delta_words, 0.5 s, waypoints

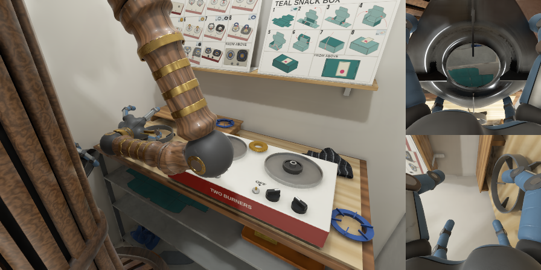R -275 396 889, 15 14 98, -71 70 1, 150, tips 0 -85 179, 84 0 179, 0 84 179, -84 0 179. L -562 506 666, 12 98 13, -99 12 -5, 195, tips 0 126 167, 127 0 167, 0 -127 167, -127 0 167. Base. Camera 1362, -1 47 88, 100 1 0

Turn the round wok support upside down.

R right 1 down 46 open 1t500500500i501500501m500500501r500500500 L down 44 near 1t494458511i433499513m501565513r563499512 B500500500
